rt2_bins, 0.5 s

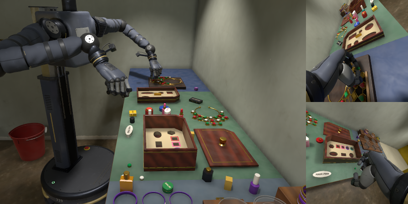R 478 -364 983, 5 -2 -100, 96 -26 5, 16, tips 17 25 106, 17 68 108, 6 44 74, -10 40 66, -21 39 60. L 406 370 832, 3 -4 -100, -62 78 -5, 6, tips 17 -27 106, 20 -50 107, 7 -45 64, -10 -42 57, -22 -41 52. Base. Camera 807 -1054 1290, -25 89 -39, 96 28 2

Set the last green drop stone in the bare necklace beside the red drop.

0 128 128 128 128 128 128 213 128 128 128 128 128 128 128 128 128 128 128 128 128 128 128 126 141 118 128 128 119 245 128 128 128 128 128 128 128 128 129 128 129 129 128 128 129 128 128 128
